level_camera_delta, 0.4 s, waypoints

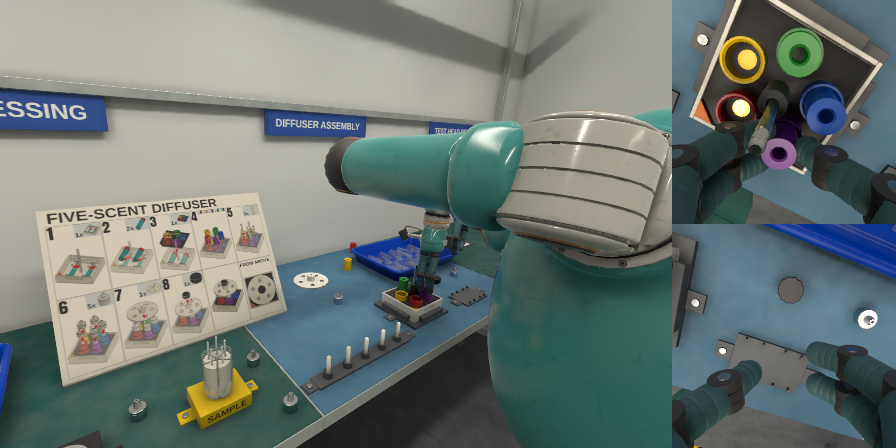R 349 307 869, 0 100 0, 48 0 88, 28, tips 0 -23 145, 12 22 146, -12 22 147. L 241 363 738, -3 100 -6, 43 6 90, 12, tips 0 15 144, 12 -13 145, -12 -16 146. Base. Camera 436, 1 28 96, 100 -5 0

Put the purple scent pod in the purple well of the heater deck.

R481510523501578499500t500500500i500499500m500501500 L500500500500500500508t500504500i500495500m500497500 B500500500
